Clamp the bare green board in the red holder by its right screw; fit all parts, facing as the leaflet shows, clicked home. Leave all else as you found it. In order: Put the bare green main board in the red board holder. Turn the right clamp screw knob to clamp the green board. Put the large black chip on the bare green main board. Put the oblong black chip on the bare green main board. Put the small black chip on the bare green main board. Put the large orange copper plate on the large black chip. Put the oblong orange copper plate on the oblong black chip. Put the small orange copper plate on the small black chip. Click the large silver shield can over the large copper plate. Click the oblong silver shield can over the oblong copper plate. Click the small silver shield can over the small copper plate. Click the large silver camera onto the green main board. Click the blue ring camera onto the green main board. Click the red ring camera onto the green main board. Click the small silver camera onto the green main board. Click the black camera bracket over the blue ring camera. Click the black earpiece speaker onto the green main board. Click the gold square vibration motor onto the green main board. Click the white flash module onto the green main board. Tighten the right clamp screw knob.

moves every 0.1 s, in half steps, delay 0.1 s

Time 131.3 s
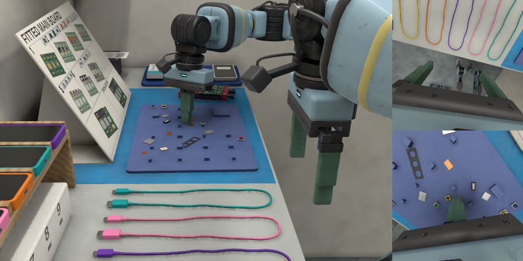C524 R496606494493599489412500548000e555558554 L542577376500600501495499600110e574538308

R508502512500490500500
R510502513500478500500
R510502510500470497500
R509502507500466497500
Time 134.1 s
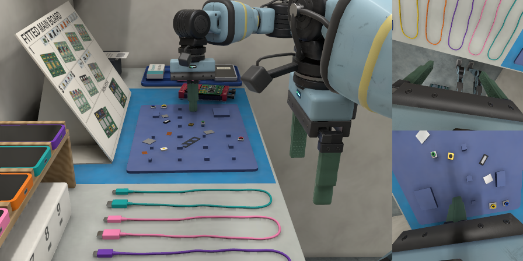C524 R500606512501599487400500495000e564558562 L542577376500600501495499600110e574538308

R498502512
R497502513
R498502512497500500500
R500502510496500499500
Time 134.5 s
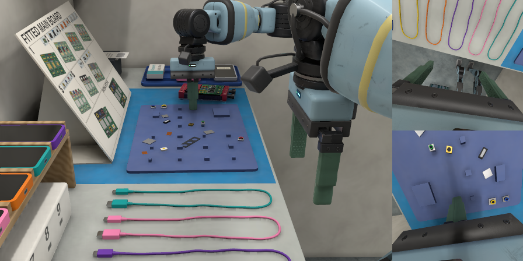C524 R500606515501599487400500495000e565558563 L542577376500600501495499600110e574538308

hold
hold
hold
hold
hold
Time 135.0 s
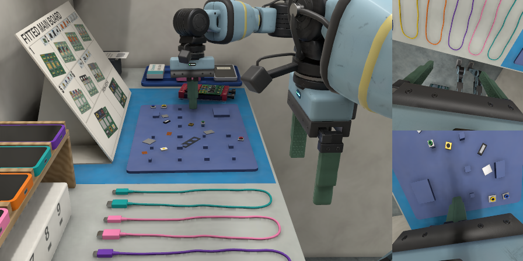C524 R500606516501599485400500495000e565558564 L542577376500600501495499600110e574538308

R500502503
R499502507499500502500
R498502509497500500500
R500502510
R500502510498500499500
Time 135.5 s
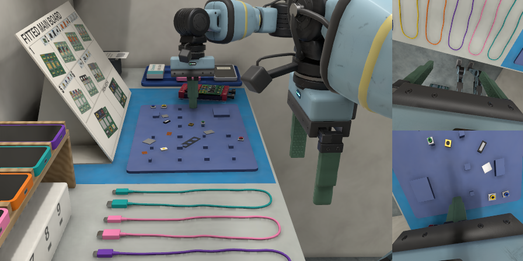C524 R500606517501599484400500495000e566558565 L542577376500600501495499600110e574538308

R499502507
hold
hold
R500498500
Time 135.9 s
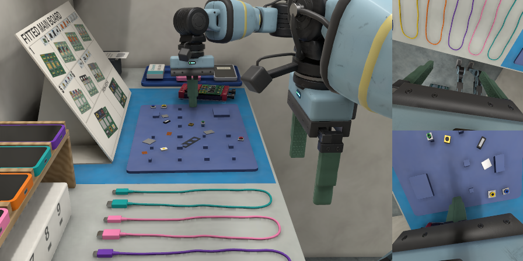C524 R500606519501599483400500495000e567558565 L542577376500600501495499600110e574538308

R499494502
R499490514509500502500
R498490532519500502531
R497494539523500500500
